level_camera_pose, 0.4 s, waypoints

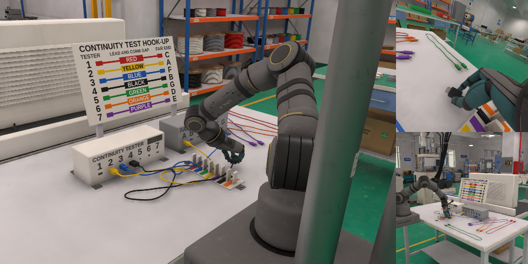R 133 494 1004, 12 89 44, 97 0 -26, 7, tips 14 24 104, 14 51 105, 5 38 53. Base. Camera 525, 1 37 93, 100 -3 0
R533623501512589544597500474007t500500500i500500500m500500500 B500500500

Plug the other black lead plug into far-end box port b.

R524622513484589543594501533000t501516495i502485494
